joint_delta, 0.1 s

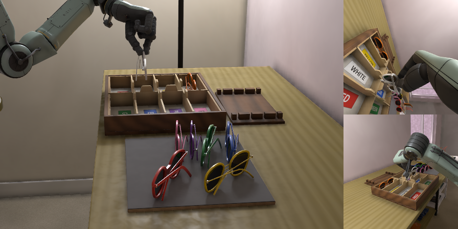R joints -34 13 113 -63 -98 3, 568 69 163, 4 -72 -69, 98 -12 18, 0, tips 20 43 149, 23 60 150, 8 54 76, -14 52 67. Torso joints 601. Base. Camera 426 -1301 467, 15 93 -35, 99 -16 0

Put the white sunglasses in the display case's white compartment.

R458532442491484540500t502512496i501496498m500499501r500500500
